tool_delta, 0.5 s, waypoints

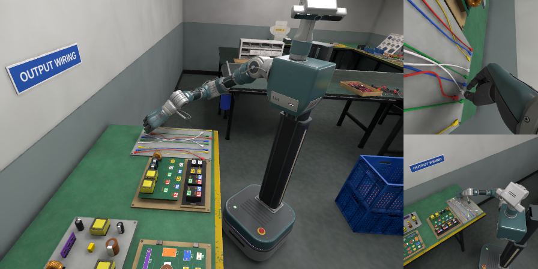R -236 583 921, -56 77 30, -47 0 -88, 0, tips 15 38 125, 16 56 126, 6 43 74, -10 40 66, -22 39 60. Base. Camera 1425, 3 54 84, 100 -5 0

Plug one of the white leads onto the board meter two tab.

R508500508500500500500t500500500i501500500m500500500r500500500l500500500 B500500500
